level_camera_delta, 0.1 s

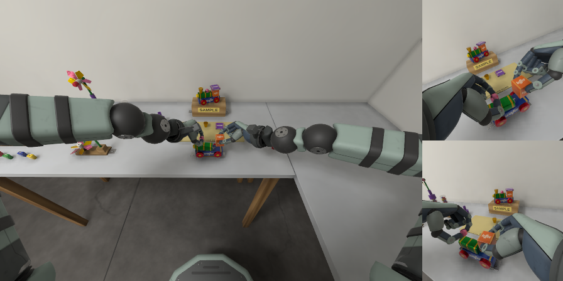R 36 379 366, -82 57 -2, -3 -1 100, 13, tips 13 22 104, 13 57 105, 6 38 53, -8 37 46. L -30 387 366, 54 84 1, 2 0 -100, 5, tips 15 -26 91, 15 -49 92, 5 -38 54, -8 -36 48. Base. Head 0 47. Camera 473, 0 73 68, 100 0 0

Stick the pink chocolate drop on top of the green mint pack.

R497513500500500500487t501515496i502484495m500500500r500500500 L512512501500499500495t500496499i501505498m500500500r500501501
